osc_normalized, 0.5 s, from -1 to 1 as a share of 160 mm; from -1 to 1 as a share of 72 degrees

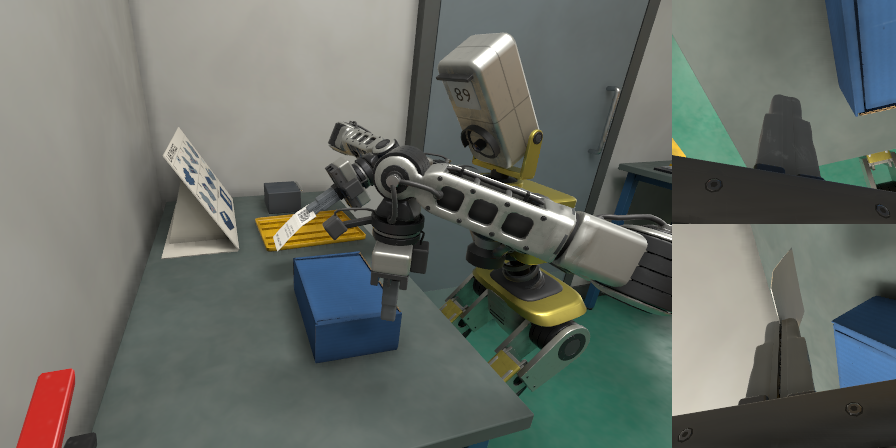R 467 -69 971, 85 2 -53, -53 2 -85, 0. L 441 277 937, 0 0 -100, -52 -85 0, 0. Base. Camera 661 690 1269, -29 -87 -39, -95 30 3

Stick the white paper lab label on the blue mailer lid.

[-0.223, 0.747, -0.014, 0.003, -0.001, -0.002, 1.00, 0.000, 0.000, 0.000, 0.000, 0.000, 0.000, 1.00, 0.000, 0.000, 0.000]
